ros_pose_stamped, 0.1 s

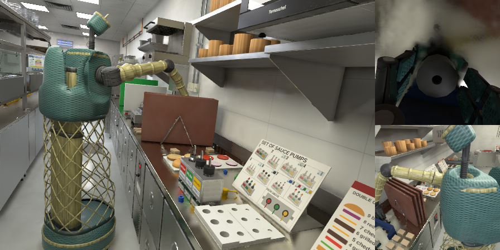R 849 -428 26, 0 1 -100, -79 61 0, 74. Base. Camera -1089 -1663 544, 82 54 -19, 56 -82 11
pose: {position: {x: 0.8494, y: -0.4282, z: 0.0258}, orientation: {x: -0.441, y: 0.897, z: 0.002, w: 0.003}}
gripper: {position: 0.0736}
base: {forward: 0.0000, left: 0.0000, turn_left: 0.000}

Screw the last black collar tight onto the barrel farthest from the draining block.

pose: {position: {x: 0.8496, y: -0.4286, z: 0.0243}, orientation: {x: -0.445, y: 0.895, z: -0.002, w: 0.002}}
gripper: {position: 0.0396}
base: {forward: 0.0001, left: 0.0000, turn_left: -0.001}
